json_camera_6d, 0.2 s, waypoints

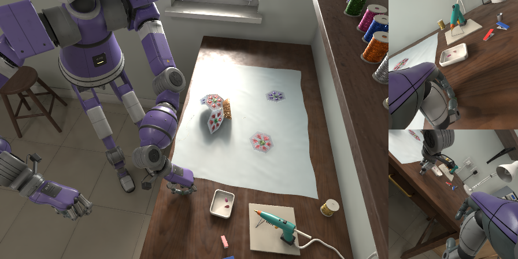R -336 246 727, 15 82 56, 98 -2 -22, 26, tips 16 18 106, 16 75 108, 7 43 74, -10 40 66. L -39 228 901, 1 71 71, -100 3 -2, 0, tips 18 -36 105, 19 -55 108, 7 -45 64, -10 -42 58. Camera 1590, -1 -63 -78
{"right": {"position": [-0.336, 0.246, 0.727], "rotation": [0.165, -0.577, 0.800, 0.976, -0.024, -0.218], "gripper": 0.026, "thumb": [0.016, 0.018, 0.106], "index": [0.016, 0.075, 0.108], "middle": [0.007, 0.043, 0.074], "ring": [-0.010, 0.040, 0.066]}, "left": {"position": [-0.039, 0.228, 0.901], "rotation": [0.033, 0.708, -0.706, -0.999, 0.031, -0.015], "gripper": 0.000, "thumb": [0.018, -0.036, 0.105], "index": [0.019, -0.055, 0.108], "middle": [0.007, -0.045, 0.064], "ring": [-0.010, -0.042, 0.058]}}

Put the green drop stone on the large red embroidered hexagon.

{"right": {"position": [-0.336, 0.246, 0.727], "rotation": [0.165, -0.577, 0.800, 0.976, -0.024, -0.218], "gripper": 0.026, "thumb": [0.017, 0.018, 0.106], "index": [0.016, 0.075, 0.108], "middle": [0.007, 0.043, 0.075], "ring": [-0.010, 0.040, 0.065]}, "left": {"position": [-0.036, 0.222, 0.895], "rotation": [0.041, 0.706, -0.707, -0.999, 0.038, -0.020], "gripper": 0.000, "thumb": [0.018, -0.038, 0.104], "index": [0.020, -0.052, 0.106], "middle": [0.007, -0.045, 0.064], "ring": [-0.010, -0.041, 0.059]}}
